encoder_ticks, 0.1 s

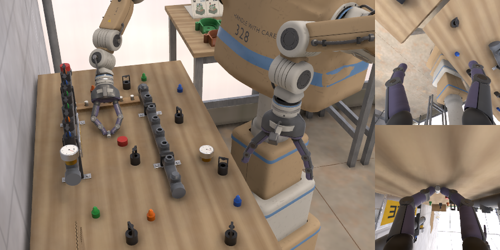R joints 76 62 -121 87 -8 21 -32, 422 -308 15, 32 63 -70, -89 45 0, 10, tips 0 -13 147, 0 13 147. L joints 128 42 -122 135 -67 14 -61, 291 275 188, 0 0 -100, 50 -87 0, 126, tips 0 75 146, 0 -74 147. Torso joints 570. Base. Camera 938 791 840, -50 -66 -56, -80 60 1
2908,2753,672,3043,1955,2292,1681,10,0,-13,147,0,13,147,3499,2521,654,3587,1289,2212,1350,126,0,75,146,0,-74,147,570,0,0,2048

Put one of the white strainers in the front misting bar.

2907,2752,671,3042,1955,2293,1682,0,0,-11,146,0,11,146,3499,2521,654,3587,1289,2212,1351,126,0,75,146,0,-74,147,570,0,0,2048
